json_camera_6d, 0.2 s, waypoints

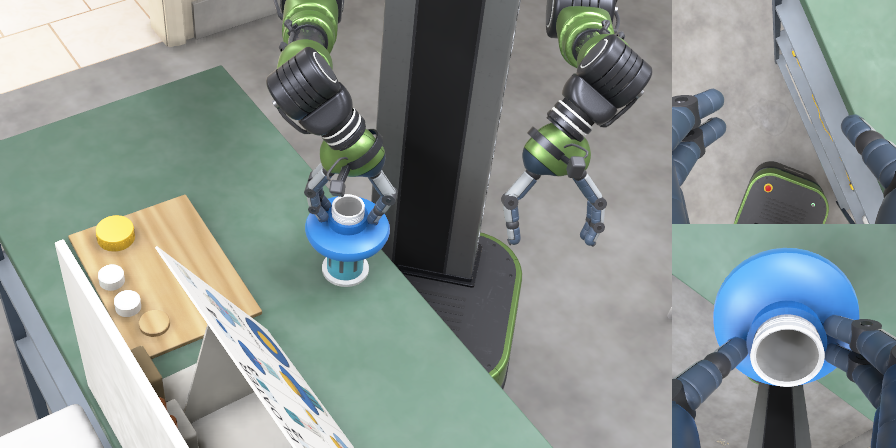R 20 -18 1581, -3 70 72, -98 -16 12, 55, tips 0 -35 145, 12 37 147, -12 37 146. L 298 13 1498, 0 95 31, -100 2 -6, 86, tips 0 52 145, 12 -51 147, -12 -51 147. Base. Camera 2145, 3 -70 -72
{"right": {"position": [0.020, -0.018, 1.581], "rotation": [-0.200, 0.699, -0.687, -0.980, -0.161, 0.121], "gripper": 0.055, "thumb": [0.000, -0.035, 0.145], "index": [0.012, 0.037, 0.147], "middle": [-0.012, 0.037, 0.146]}, "left": {"position": [0.298, 0.013, 1.498], "rotation": [0.063, 0.307, -0.950, -0.998, 0.022, -0.059], "gripper": 0.086, "thumb": [0.000, 0.052, 0.145], "index": [0.012, -0.051, 0.147], "middle": [-0.012, -0.051, 0.147]}, "base": [0.000, 0.000, 0.000]}

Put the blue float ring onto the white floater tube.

{"right": {"position": [0.011, -0.040, 1.555], "rotation": [-0.194, 0.678, -0.708, -0.981, -0.156, 0.120], "gripper": 0.065, "thumb": [0.000, -0.041, 0.145], "index": [0.012, 0.041, 0.147], "middle": [-0.012, 0.041, 0.147]}, "left": {"position": [0.298, 0.013, 1.498], "rotation": [0.062, 0.307, -0.950, -0.998, 0.022, -0.058], "gripper": 0.086, "thumb": [0.000, 0.053, 0.145], "index": [0.012, -0.051, 0.147], "middle": [-0.012, -0.051, 0.147]}, "base": [0.000, 0.000, 0.000]}
